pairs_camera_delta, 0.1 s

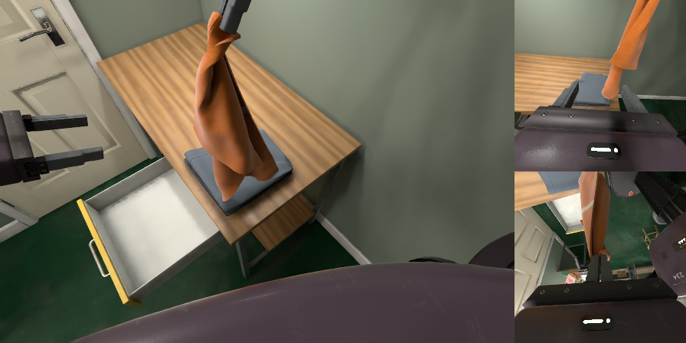R -36 -190 315, -44 70 57, 52 71 -48, 3. L -289 -59 427, 74 -23 63, 59 68 -44, 80. Base. Head -14 57. Camera 1574, 0 -54 -84

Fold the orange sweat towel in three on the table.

R: position x=+0 y=+0 z=+0 rotation rx=+0.0 ry=+0.0 rz=+0.0 grip=-1 | L: position x=+0 y=+0 z=+0 rotation rx=+0.0 ry=+0.1 rz=+0.0 | base forward=-4 left=+38 turn_left=-3.1 | head pan=+0.0 tilt=-0.1
